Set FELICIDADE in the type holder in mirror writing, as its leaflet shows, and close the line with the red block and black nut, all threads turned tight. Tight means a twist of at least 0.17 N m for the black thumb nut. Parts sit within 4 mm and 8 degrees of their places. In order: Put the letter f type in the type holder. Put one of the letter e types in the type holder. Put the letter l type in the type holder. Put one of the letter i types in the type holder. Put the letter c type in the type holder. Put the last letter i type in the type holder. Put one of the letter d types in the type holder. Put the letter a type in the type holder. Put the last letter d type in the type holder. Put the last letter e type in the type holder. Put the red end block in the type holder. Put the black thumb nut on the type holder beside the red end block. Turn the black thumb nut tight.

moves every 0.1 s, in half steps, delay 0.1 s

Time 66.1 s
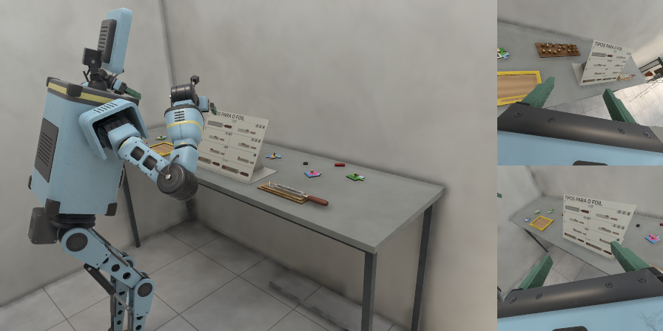C521 R453586612512553584599497487110e441613512 L358589739583555511530472409084e263617727

R554590473479528504500 L528564576506486510492
R551592471478530506500 L528564576504486509500
R550592469480530507500 L528566576504486509493
R547592465479530509500 L528566576506488510500
R542592462481530510500 L530564577506488510492e515488513
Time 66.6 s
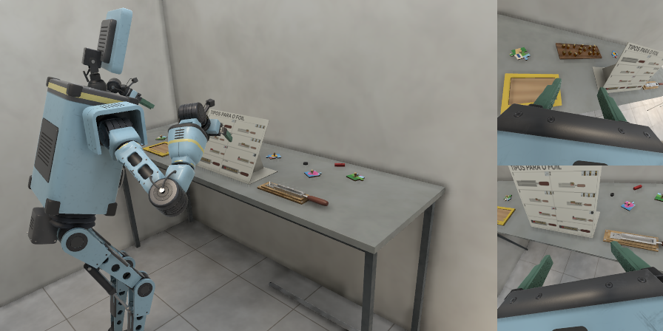C521 R467611604529568567592499462110e433622510 L366607760575562522543479412069e263615728

R536590461482530511500 L530564577504486509500e523494516
R531584462483528509500 L530566577504486509492e532502516
R523566467486522508500 L528566576506486510500e541514516
R516546477492514507500 L528564576506486510492
R507524488495508504500 L528566576504488509500
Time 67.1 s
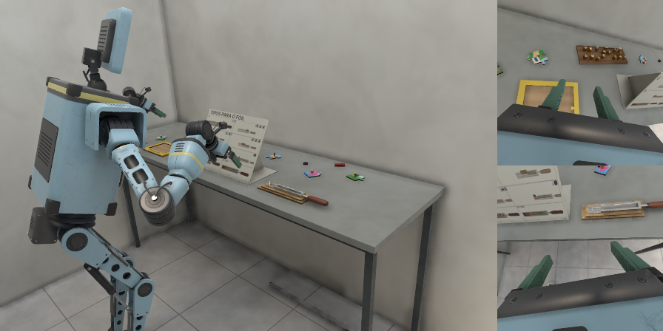C521 R474631595535578551582500443110e425627508 L373625780565568533555488417045e272617732

R502506497 L530564577504488509492
L530564577504486509500
L531564575504486509493
L529562571507488508500
L527558566505488507497
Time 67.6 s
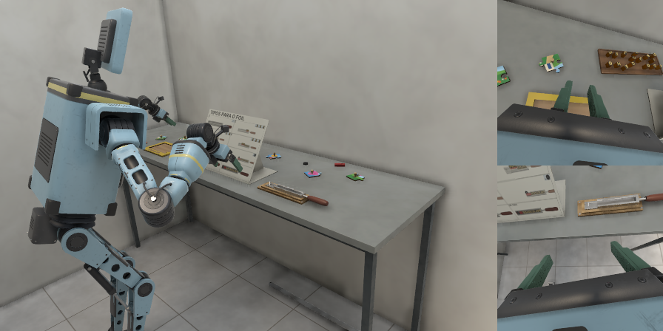C521 R474631595536579550581500442110e425627507 L381643799555572542564496423030e289623734

L521544553503490506500
L515530538503492506500
L507512520
L503504506
hold
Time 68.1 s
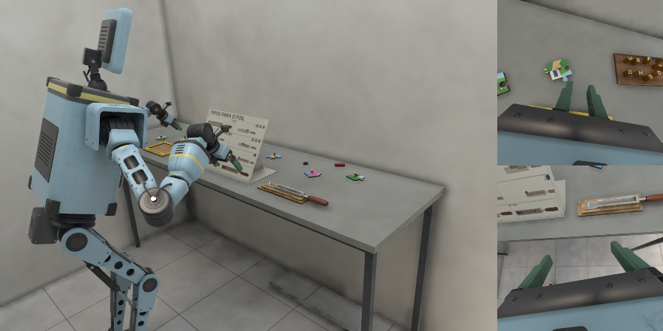C521 R474631595536579550581500442110e425627507 L384650808549573546568501427027e298625735

hold
B500499499
B504495490
B509487473
B515479455
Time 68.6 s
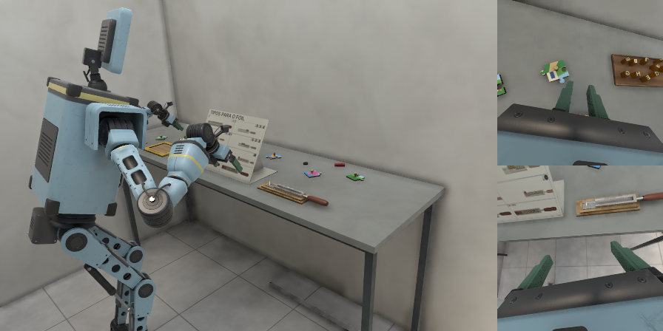C521 R476631589538579548579500439110e425627504 L393650806551573545566500425027e305625735

B518473443
L504498497500500500500 B519471439
B518473444
B515478455
B509487472
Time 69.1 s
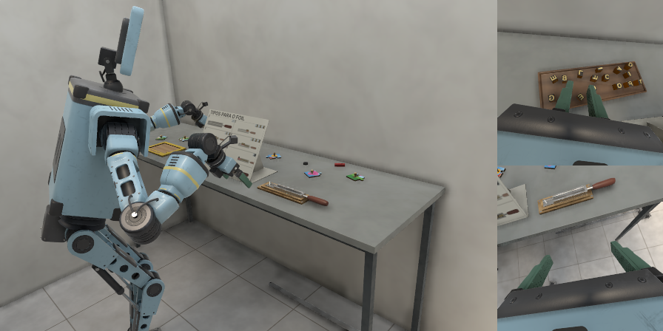C521 R487631555546579540565500424110e418627482 L449650783559573533549500413027e348625733

hold
hold
hold
hold
L505500497
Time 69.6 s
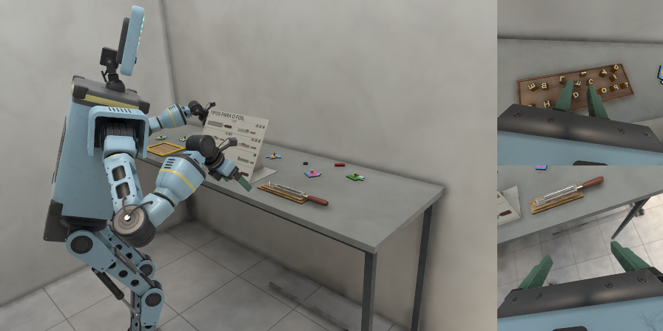C521 R486631552547579539564500423110e417627480 L452650781560573532548500412027e351625732

hold
hold
hold
hold
L502510499
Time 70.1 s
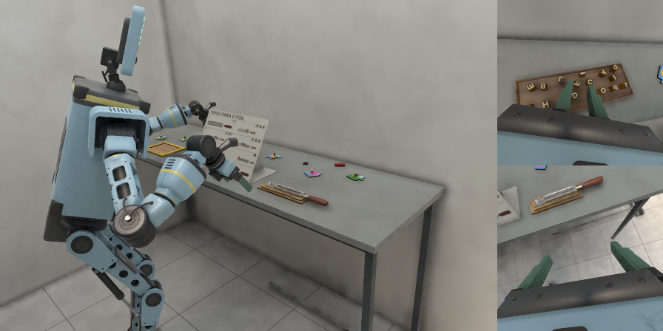C521 R486631552547579539564500423110e417627480 L453650781560573532547500412027e351625732

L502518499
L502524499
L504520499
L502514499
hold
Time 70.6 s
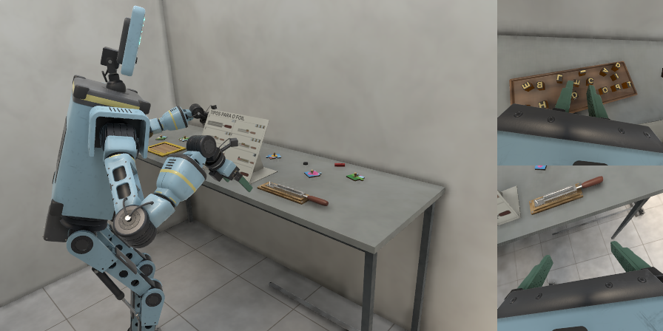C521 R486631552547579539564500423110e417627480 L454655781560573532547500412027e351626731

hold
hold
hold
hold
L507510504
